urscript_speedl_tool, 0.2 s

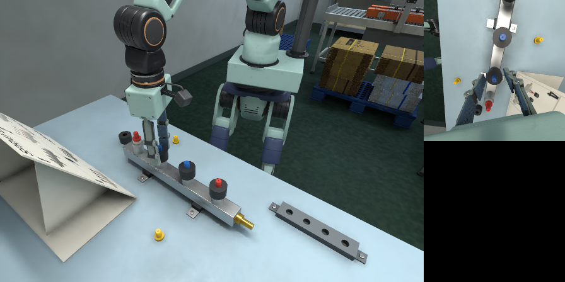R -120 389 438, 0 100 0, -20 0 -98, 52. Base. Camera 496, 2 63 77, 100 -3 0

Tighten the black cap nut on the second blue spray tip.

speedl(in_tool([-0.001, 0.000, -0.002, -0.01, 0.00, -2.23]), a=5)
rq_move(159)
set_base([0.000, 0.000, 0.00])
